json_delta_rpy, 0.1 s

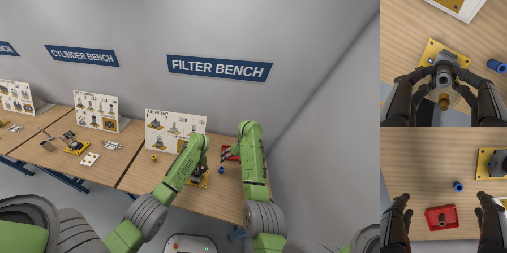R 495 -219 150, 0 0 -100, 18 98 0, 126, tips 19 -74 146, 18 74 147, -18 74 146, -18 -74 146. L 451 -8 103, 0 0 -100, 27 -96 0, 32, tips 20 24 146, 18 -24 146, -18 -22 146, -18 25 146. Base. Camera 113 5 791, 70 5 -71, 7 -100 0

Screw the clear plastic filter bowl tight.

{"left": {"rotation": {"roll": 0.0, "pitch": 0.0, "yaw": -2.2}, "grip": 0.14}}
